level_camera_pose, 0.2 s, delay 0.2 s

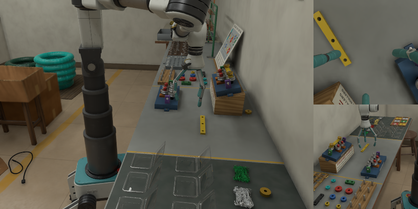R 157 460 1040, 0 100 0, -39 0 92, 111, tips 0 -60 199, 55 32 200, -54 31 199. Base. Camera 544, 0 42 91, 100 0 0
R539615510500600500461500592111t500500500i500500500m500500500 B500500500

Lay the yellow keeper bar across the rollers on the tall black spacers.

R548621493500600500463500593072t500521490i483490499m518490496
